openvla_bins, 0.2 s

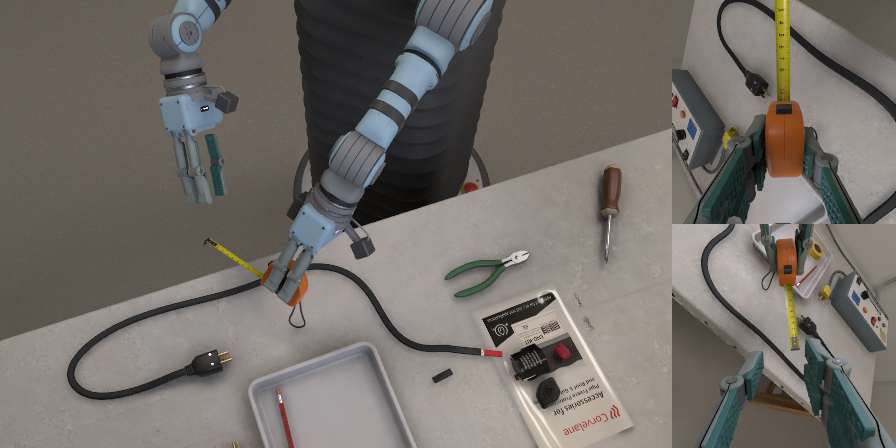R -195 -55 1210, 18 96 24, -52 29 -80, 40. L -72 84 1178, -43 73 52, 45 -33 83, 29. Camera 1196, -2 -48 -88

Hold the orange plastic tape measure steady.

131 131 125 127 125 130 85 126 128 129 122 137 133 38
